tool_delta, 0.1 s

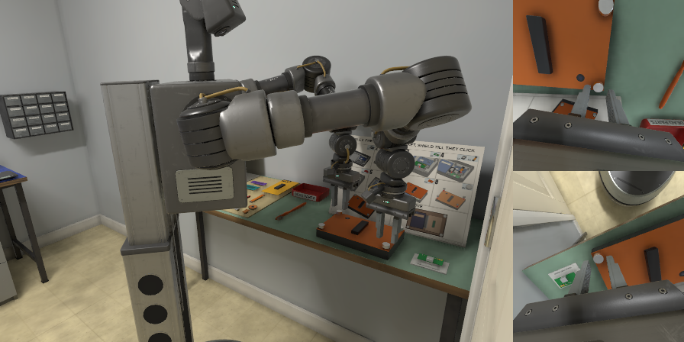R 337 432 755, 0 100 0, -66 0 75, 30. L 265 433 975, 0 100 0, -67 0 75, 30. Base. Camera 1299, -1 30 95, 100 4 0

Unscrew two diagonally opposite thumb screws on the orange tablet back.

R500500500 L501499500 B500500500
